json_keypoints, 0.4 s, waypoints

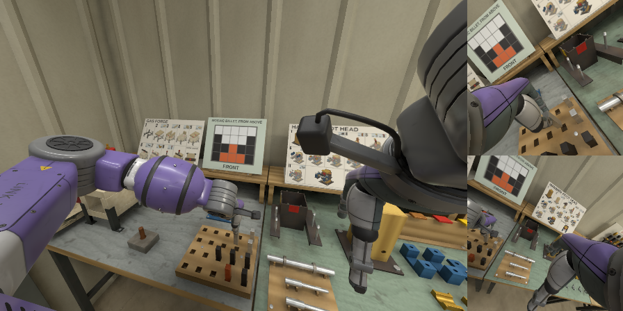R 409 -17 1104, 0 0 -100, 100 0 0, 96, tips 15 -12 123, 21 106 124, 4 106 125, -13 107 122. L 545 235 883, 4 1 -100, -96 -29 -4, 1, tips 14 -34 124, 16 -57 125, 6 -43 69, -10 -40 61. Base. Camera 186 46 1286, 82 46 -34, 49 -87 0
{"right": {"points": [408.4, -17.1, 1223.7, 350.6, -17.0, 1103.6, 466.6, -17.1, 1103.8], "thumb": [15.0, -12.1, 123.1], "index": [21.1, 105.7, 124.2], "middle": [4.0, 106.3, 125.3], "ring": [-12.5, 106.7, 121.6]}, "left": {"points": [540.2, 234.0, 1002.6, 534.5, 232.0, 882.3, 555.1, 238.2, 883.1], "thumb": [14.1, -33.9, 124.1], "index": [16.0, -57.4, 125.3], "middle": [6.3, -43.3, 69.4], "ring": [-10.1, -40.1, 61.1]}, "base": [0.0, 0.0, 0.000]}

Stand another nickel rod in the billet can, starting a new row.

{"right": {"points": [408.4, -17.3, 1222.6, 350.4, -17.3, 1102.6, 466.4, -17.4, 1102.6], "thumb": [14.9, -12.0, 123.1]}, "left": {"points": [591.7, 274.5, 1042.3, 587.0, 274.1, 921.9, 606.5, 280.2, 922.9], "thumb": [19.1, -62.0, 112.0], "index": [20.7, -31.0, 112.2], "middle": [6.3, -43.3, 65.6], "ring": [-10.0, -41.1, 57.5]}}
